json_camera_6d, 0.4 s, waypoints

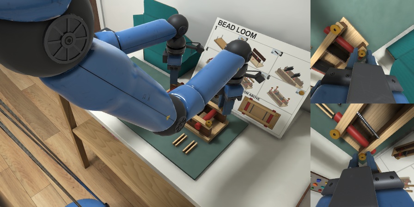R 241 15 903, 1 72 69, -18 -68 71, 28. L 75 -100 1025, 1 71 70, 15 -69 70, 28. Base. Camera 734, -1 -72 -69
{"right": {"position": [0.241, 0.015, 0.903], "rotation": [-0.984, 0.135, -0.120, -0.180, -0.678, 0.713], "gripper": 0.028}, "left": {"position": [0.075, -0.100, 1.025], "rotation": [-0.989, -0.100, 0.110, 0.149, -0.694, 0.704], "gripper": 0.028}, "base": [0.000, 0.000, 0.000]}

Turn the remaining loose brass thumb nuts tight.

{"right": {"position": [0.241, 0.016, 0.904], "rotation": [-0.850, 0.374, -0.371, -0.527, -0.583, 0.619], "gripper": 0.001}, "left": {"position": [0.075, -0.100, 1.025], "rotation": [-0.980, 0.141, -0.138, -0.197, -0.685, 0.701], "gripper": 0.000}, "base": [0.000, 0.000, 0.000]}
